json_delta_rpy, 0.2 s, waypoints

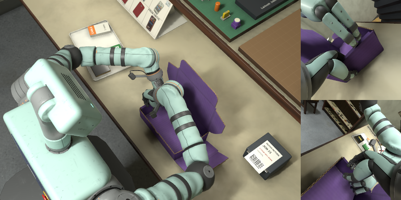R 396 116 81, 1 -6 -100, -6 100 -6, 18, tips 12 23 104, 18 54 105, 3 54 104. L 460 136 23, 0 -5 -100, -1 100 -5, 8, tips 13 -30 103, 18 -50 105, 4 -51 105. Base. Camera -35 -471 1312, 31 42 -85, 81 -59 0

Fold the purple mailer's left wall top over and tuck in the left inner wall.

{"right": {"position": {"x": 0.0, "y": -0.8, "z": -2.5}, "rotation": {"roll": -0.6, "pitch": 0.2, "yaw": 0.0}, "grip": 0.27, "index": {"index_x": -0.1, "index_y": 4.0, "index_z": -0.1}, "middle": {"middle_x": 0.0, "middle_y": 4.5, "middle_z": 2.9}}, "left": {"position": {"x": 0.4, "y": 0.1, "z": -0.2}, "grip": 0.06, "thumb": {"thumb_x": 0.8, "thumb_y": -2.0, "thumb_z": -0.6}, "index": {"index_x": 0.0, "index_y": 1.1, "index_z": -0.3}, "middle": {"middle_x": -0.6, "middle_y": 0.1, "middle_z": -0.5}}}
